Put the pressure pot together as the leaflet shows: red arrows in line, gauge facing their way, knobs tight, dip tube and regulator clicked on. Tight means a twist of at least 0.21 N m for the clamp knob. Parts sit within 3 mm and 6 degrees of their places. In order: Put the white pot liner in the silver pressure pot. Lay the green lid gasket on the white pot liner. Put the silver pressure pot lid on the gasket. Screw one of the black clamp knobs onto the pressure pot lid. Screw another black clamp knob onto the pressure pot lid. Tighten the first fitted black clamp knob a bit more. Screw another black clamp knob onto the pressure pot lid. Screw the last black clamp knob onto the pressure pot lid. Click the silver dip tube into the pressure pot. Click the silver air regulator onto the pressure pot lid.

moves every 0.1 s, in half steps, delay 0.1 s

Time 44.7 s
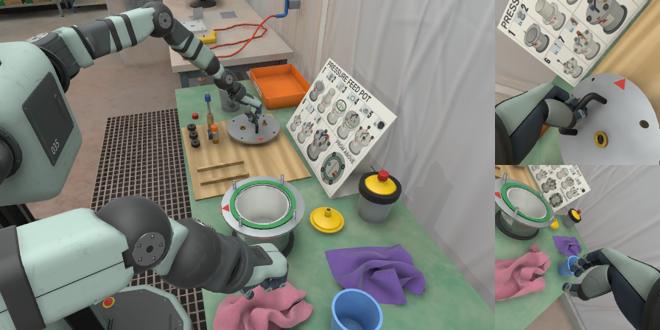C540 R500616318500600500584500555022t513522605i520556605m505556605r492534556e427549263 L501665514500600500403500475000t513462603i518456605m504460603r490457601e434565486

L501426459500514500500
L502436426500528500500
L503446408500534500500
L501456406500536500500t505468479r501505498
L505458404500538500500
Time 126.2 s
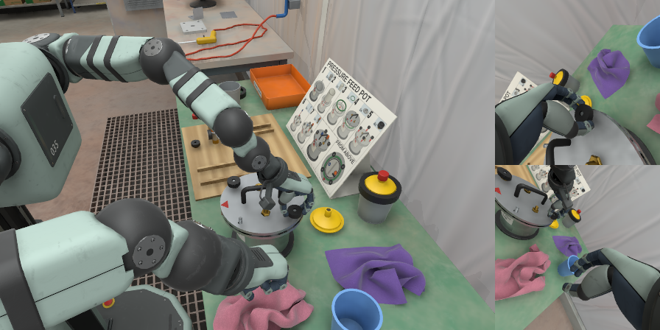C540 R500617317500600500584500555022t513522605i520556605m505556605r492534556e427549263 L522640376499600500404499472027t513482604i520443605m505443605r492466555e454565412

Lt502480495i498512497m499510497
L497498502500502500500r500500498
L497498502500516500500r500500498
L497500502500530500500
L495500504499536498500r500500498
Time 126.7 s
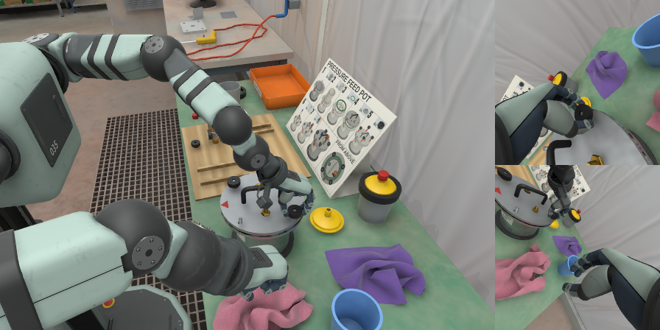C540 R500617317500600500584500555022t513522605i520556605m505556605r492534556e427549263 L522640375499600500403499477025t513481604i520443605m504444605r492466551e454564414

L494498502499536498500t500477493i499513496m501510496r500500498
L496500501500536500500t498474491i499515495m501511495
L494500499500538500500t497472490i498517494m500512495r500499498
L494500499500538500500t496472490
L494500499498536501500
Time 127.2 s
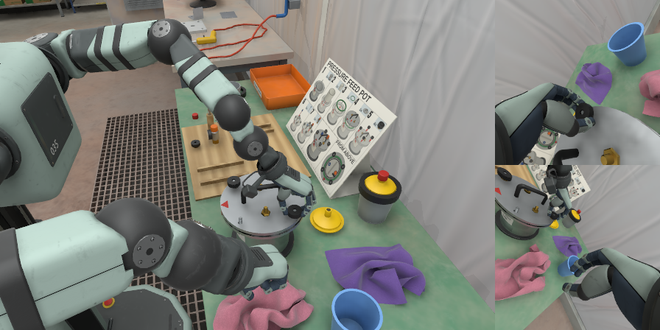C540 R500617317500600500584500555022t513522605i520556605m505556605r492534556e427549263 L522640376501600500401501513024t517480604i520443606m504445605r492465548e456560425

L496500501498528501500t495473490r500499499
L496500501500518500500
L496500501500514500500t493473490i499518494
L496500501500514500500
L496500501500514500500
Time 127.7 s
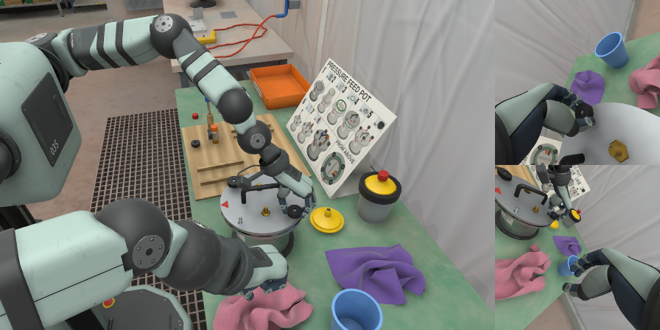C540 R500617317500600500584500555022t513522605i520556605m505556605r492534556e427549263 L522640376500600500405500531024t518480604i519442606m503445605r492464547e456558430

L496500501500514500500t491473490m502511495
L496500501500514500500
L496500501500514500500
L494500499498514501500t490473490
L494500502498514501500
